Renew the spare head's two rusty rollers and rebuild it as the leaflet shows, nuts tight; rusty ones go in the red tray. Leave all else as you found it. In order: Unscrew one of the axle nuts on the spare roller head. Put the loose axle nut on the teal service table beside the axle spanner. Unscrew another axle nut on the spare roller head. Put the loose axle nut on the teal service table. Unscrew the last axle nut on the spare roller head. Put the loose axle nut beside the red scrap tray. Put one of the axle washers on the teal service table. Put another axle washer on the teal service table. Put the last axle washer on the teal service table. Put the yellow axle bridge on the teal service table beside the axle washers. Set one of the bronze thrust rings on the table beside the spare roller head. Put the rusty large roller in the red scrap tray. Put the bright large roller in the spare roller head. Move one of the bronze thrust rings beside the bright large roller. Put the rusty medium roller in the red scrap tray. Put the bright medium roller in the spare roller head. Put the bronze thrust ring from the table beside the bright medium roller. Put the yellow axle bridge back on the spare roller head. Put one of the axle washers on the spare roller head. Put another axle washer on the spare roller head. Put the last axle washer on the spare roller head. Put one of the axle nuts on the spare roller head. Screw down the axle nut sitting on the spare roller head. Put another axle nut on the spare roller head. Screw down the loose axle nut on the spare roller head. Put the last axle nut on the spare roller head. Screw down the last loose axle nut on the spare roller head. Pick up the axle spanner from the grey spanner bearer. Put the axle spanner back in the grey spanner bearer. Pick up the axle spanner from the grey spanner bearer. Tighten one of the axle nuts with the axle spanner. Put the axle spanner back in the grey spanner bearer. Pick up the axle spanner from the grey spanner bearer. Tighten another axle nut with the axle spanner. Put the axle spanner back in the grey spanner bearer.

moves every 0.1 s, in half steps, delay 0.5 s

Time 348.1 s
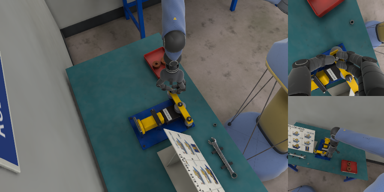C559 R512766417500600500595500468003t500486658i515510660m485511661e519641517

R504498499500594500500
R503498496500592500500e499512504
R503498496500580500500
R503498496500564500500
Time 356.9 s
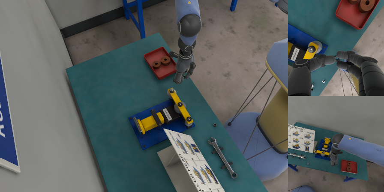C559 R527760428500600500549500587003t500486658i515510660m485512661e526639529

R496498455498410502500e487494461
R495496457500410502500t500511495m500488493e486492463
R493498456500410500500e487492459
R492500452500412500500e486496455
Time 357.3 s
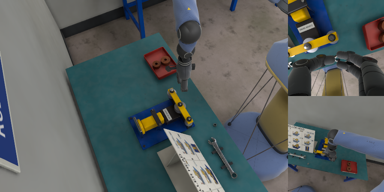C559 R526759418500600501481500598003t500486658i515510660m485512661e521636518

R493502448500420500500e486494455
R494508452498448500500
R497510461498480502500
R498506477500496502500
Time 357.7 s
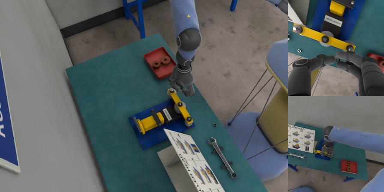C559 R524760408500600500423500563003t500486658i515510660m485512661e518633507

hold
hold
hold
R508500491
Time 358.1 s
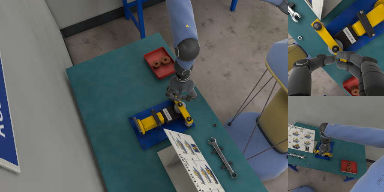C559 R522761398500600500404500528003t500487658i515510661m485513661e515632497

R511504484t500508495i500492495m500490493
R508506487t500508496m500490494
R505506495t500507497i500493496m500491494
R502506498
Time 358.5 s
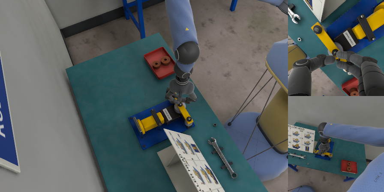C559 R522762397500600500404500527003t500487658i515510661m485513661e514632495

R502508500t500506497
R502508500
Ri500494497m500492496
Rt500508495m500494498
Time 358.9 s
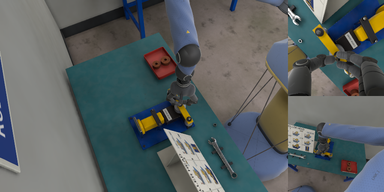C559 R523764395500600500404500527003t500486658i515510660m485512661e513634493

R504500499
hold
R504502499500502500500
R505506497500510500500
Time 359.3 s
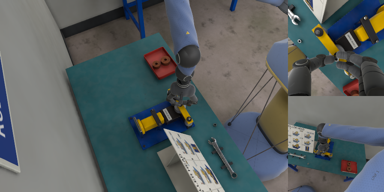C559 R523765395500600500404500527002t500485660i515509659m485511658e513634493

R503506496500542500500
R503504494500578500500e495518505
R503504494500594500500
R501504494500596500500e497518508
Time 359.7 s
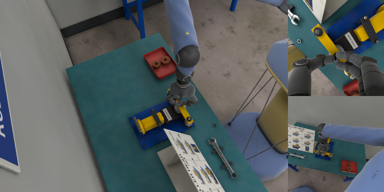C559 R523765395500600500404500528002t500485660i515509659m485510658e513635493

R501504496500598500500
R499502496500598500500
R498502498500596500500e497520508
R498502498500596500500
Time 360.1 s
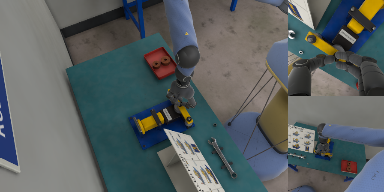C559 R523765395500600500429500570002t500485660i515507657m485511659e513637493

R498502500500596500500
R498502500500598500500e499518508
R500502502500598500500
R500502502500596500500i500501502m500493497
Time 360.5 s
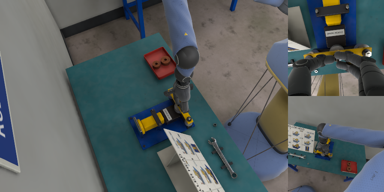C559 R522765395500600500494500600000t500485660i515505656m485511660e512640494

R502502502500596500500e499520506
R502502502500598500500
R504504503500598500500e499518506
R504504503502596500500
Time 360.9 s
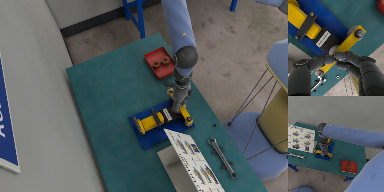C559 R521765395500600500563500578000t500485660i515505656m485512660e512643495

R506502503500596500500
R506502503500596500500e500518510
R508504503500596498500
R508504501500594500500e499518506
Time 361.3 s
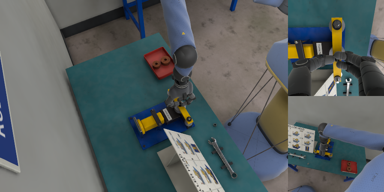C559 R521765395500600500599500515000t500485660i515504656m485511660e511646497

R508504499500590500500e499514506
R508504499500588500500e501502506
R508504499500588498500e503484496
R508504499500590498500e502488498
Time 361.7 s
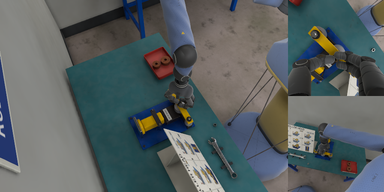C559 R521765396500600500584500445000t500485660i515504656m485511660e511649498

R509504497500590500500e499506504
R509504497500590500500e499516508
R509504495500592500500i500502503m500493496e497520504
R509504495500592500500e497522504
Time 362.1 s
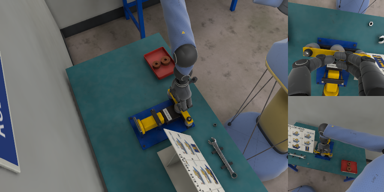C559 R521765396500600500531500405000t500485659i515504656m485511660e511647498

R507504493498592500500e499518506
R507504493498592500500e499520504
R507504493500582500500t500505497i500501502m500495497e498516502
R505504493500548498500t500501499i500500501m500499499e500500502
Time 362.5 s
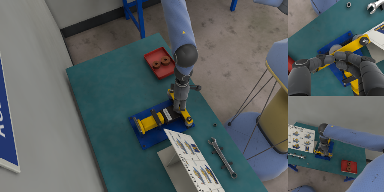C559 R522765397500600500463500407000t500485659i515504656m485511660e511648498

R505504495500518500500t500499500i500501500m500501500e502486500
R505504495500506500500t500497500i500503500m500503500e502484500
R505504495500504500500t500496501i500505501m500504501e502486500
Rt500494500i500509501m500505500e500496500
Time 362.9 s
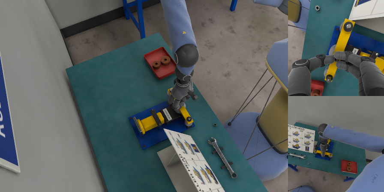C559 R523765396500600500414500450000t500485659i515504656m485511659e511650498

Rt500494500i500510502m500505500
Ri500509503m500505501
Rt500500499i500506503m500502501
Rt500502500i500504502
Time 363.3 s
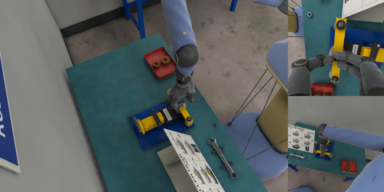C559 R523766396500600500409500458005t500482659i515506656m485514659e511646497

R502496498t500501500i500503501m500501500
R502490498t500494501i500509501m500507500e503490507
R502480498t500493500e506476503
R502474500e508468501
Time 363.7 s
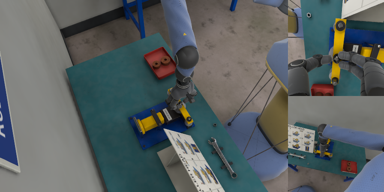C559 R523766396500600500409500458018t500477659i515516659m485519660e511646496

R504472499e508468499
R501480496500476500500e506474499
R495490493500442500500e503486494
R494496491500426500500e501492494
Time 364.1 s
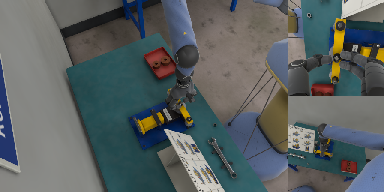C559 R523764396500600500409500458027t500474659i515524660m485524660e512643496

R492496488500422500500e501492492
R495500491500446500500
R501508494500478500500
R503508496
